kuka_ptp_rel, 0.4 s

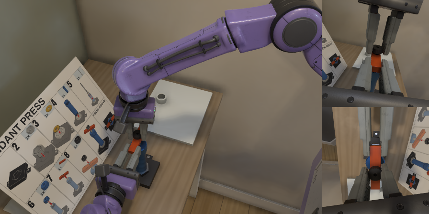R joints 136 -12 23 74 12 -72 116, 555 -27 204, 0 0 -100, 92 38 0, 25. L joints 103 38 45 95 65 -48 48, 546 17 182, 20 -98 -9, -98 -20 0, 19. Torso joints 769. Base. Camera 256 383 871, 32 -58 -74, -88 -48 -1

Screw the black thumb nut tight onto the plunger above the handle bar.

R: PTP_REL {A1 -1.04, A2 2.08, A3 2.50, A4 -0.12, A5 -3.75, A6 -0.56, A7 -11.23}
R: GRIP(34.6)
L: GRIP(0.0)
